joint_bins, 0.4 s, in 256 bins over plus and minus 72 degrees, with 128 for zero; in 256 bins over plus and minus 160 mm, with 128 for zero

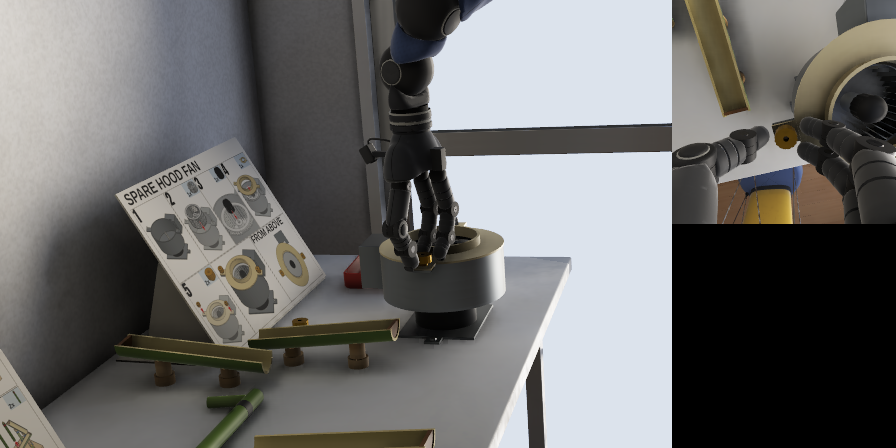R joints 136 27 -136 113 -55 29 -94, 710 -168 952, 0 0 -100, -14 -99 0, 32, tips 0 -28 177, 15 27 178, -15 26 178. Torso joints 540. Base. Camera 38 1237 1412, 48 -84 -26, -87 -48 -9

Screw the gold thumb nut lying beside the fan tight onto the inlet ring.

133 124 120 129 137 130 55 36 128 132 128 128 121 128 128 121 128 128 128 128 128
